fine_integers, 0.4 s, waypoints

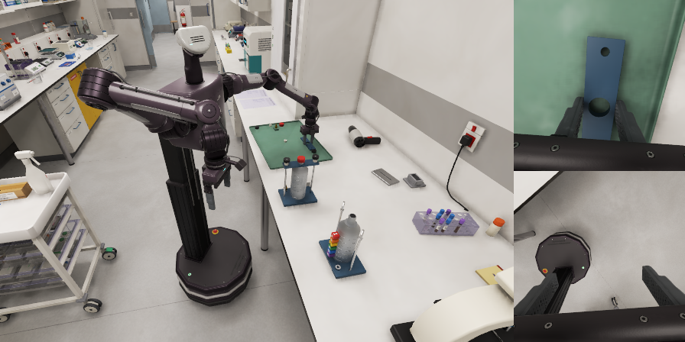R 324 -377 314, 0 0 -100, 0 -100 0, 110. L 483 577 18, 0 0 -100, 84 55 0, 40. Base. Camera 662 -969 901, -27 76 -59, 95 32 -1
32353,-37686,31449,31409,4,-37,11000,48324,57687,1829,-14939,-27624,30,3962,0,0,0

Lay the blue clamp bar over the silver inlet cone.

32349,-37683,31454,31423,5,-52,11000,48437,57163,6356,-14933,-27612,65,3160,-7,5,3
